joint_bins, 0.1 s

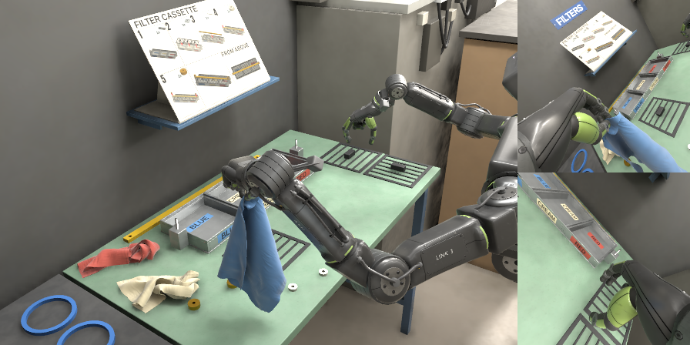R joints 59 51 -37 97 59 -83 20, 561 -303 145, 0 0 -100, 99 16 0, 60, tips 15 9 124, 24 84 125, 6 84 125, -10 40 66, -21 39 60. L joints 73 57 -9 68 87 -96 -33, 522 457 345, 31 -23 -92, -74 54 -39, 0, tips 16 -45 121, 23 -56 124, 7 -55 124, -10 -43 56, -22 -42 51. Torso joints 364. Base. Camera -14 1237 915, 48 -74 -48, -85 -52 -5

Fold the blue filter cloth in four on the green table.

128 128 128 128 128 128 128 160 128 128 128 128 128 128 128 128 128 128 128 128 128 128 128 134 127 127 130 125 128 134 0 128 128 128 128 128 128 128 128 128 128 128 128 128 128 128 128 128 128 128
